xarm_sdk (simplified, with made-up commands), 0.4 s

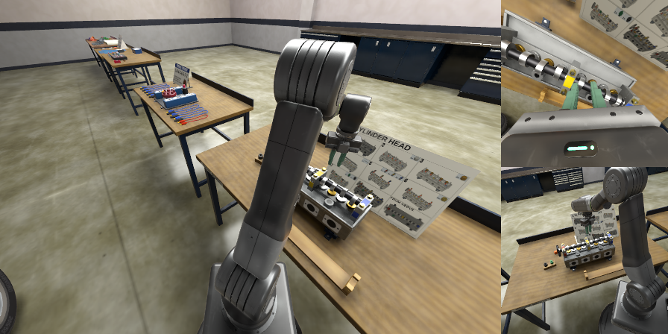R 460 -349 249, 0 -1 -100, -35 -94 1, 23. Base. Camera -85 -3 703, 75 -1 -66, -2 -100 0
arm.set_servo_cartesian([459.6, -348.9, 248.6, 179.6, -0.3, -20.2])
arm.set_gripper_position(176)
base.move(0.0, 0.0, 0.0)

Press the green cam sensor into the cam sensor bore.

arm.set_servo_cartesian([539.0, -286.9, 250.4, 180.0, -0.3, -3.2])
arm.set_gripper_position(199)
